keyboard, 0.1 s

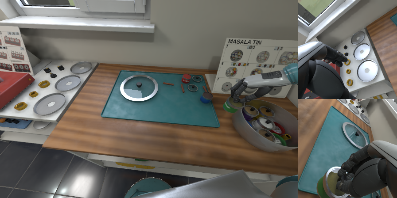R 358 329 270, -5 100 2, -90 -5 43, 6, tips 15 36 124, 25 56 125, 6 57 125. L -465 95 128, 0 100 0, 20 0 -98, 96, tips 15 12 123, 21 -106 124, 4 -106 125. Base. Head -11 50. Camera 494, 0 77 64, 100 0 0

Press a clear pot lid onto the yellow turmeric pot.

R> d21 r1 s10 x6
